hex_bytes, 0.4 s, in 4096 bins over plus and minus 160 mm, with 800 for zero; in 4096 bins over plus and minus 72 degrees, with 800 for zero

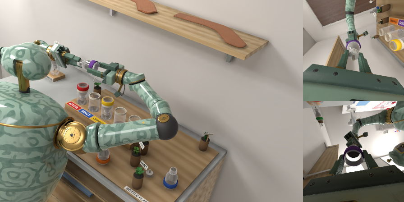R -164 595 1179, -92 0 39, -39 9 -92, 56. L -237 595 1210, 92 0 -39, 20 87 46, 30. Base. Camera 929, 8 52 85, 99 -15 0

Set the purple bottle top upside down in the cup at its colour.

7FF7FE7FF7F87FFCF284B800800800800800800C7C800800800
